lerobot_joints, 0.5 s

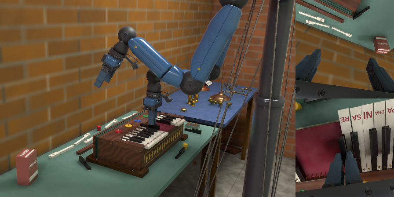R joints -41 9 86 0 -95 55, 395 54 155, 1 0 -100, 25 97 0, 10. L joints 0 15 114 0 -101 0, 584 217 368, 47 0 -88, 0 100 0, 94. Torso joints 832. Base. Camera 91 1489 677, 22 -94 -27, -97 -24 4
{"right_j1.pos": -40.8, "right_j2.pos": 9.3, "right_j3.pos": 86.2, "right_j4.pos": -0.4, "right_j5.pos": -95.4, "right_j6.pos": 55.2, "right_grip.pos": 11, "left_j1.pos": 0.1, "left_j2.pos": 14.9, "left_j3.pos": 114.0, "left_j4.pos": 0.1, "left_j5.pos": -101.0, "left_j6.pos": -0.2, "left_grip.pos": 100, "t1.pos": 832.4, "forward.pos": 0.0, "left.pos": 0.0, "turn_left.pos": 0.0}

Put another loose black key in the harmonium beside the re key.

{"right_j1.pos": -38.8, "right_j2.pos": 11.2, "right_j3.pos": 82.1, "right_j4.pos": 2.8, "right_j5.pos": -95.6, "right_j6.pos": 53.6, "right_grip.pos": 0, "left_j1.pos": 0.1, "left_j2.pos": 14.9, "left_j3.pos": 114.0, "left_j4.pos": 0.1, "left_j5.pos": -101.0, "left_j6.pos": -0.2, "left_grip.pos": 100, "t1.pos": 832.4, "forward.pos": 0.0, "left.pos": 0.0, "turn_left.pos": 0.0}
